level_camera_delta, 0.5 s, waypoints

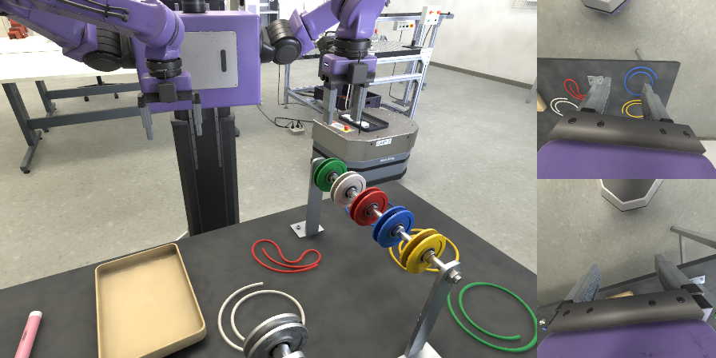R -206 276 651, 0 100 0, 97 0 25, 94. L 159 235 641, 0 100 0, 96 0 27, 54. Camera 1242, 0 52 85, 100 -1 0

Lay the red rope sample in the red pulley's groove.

R500500500 L416482413500437500466
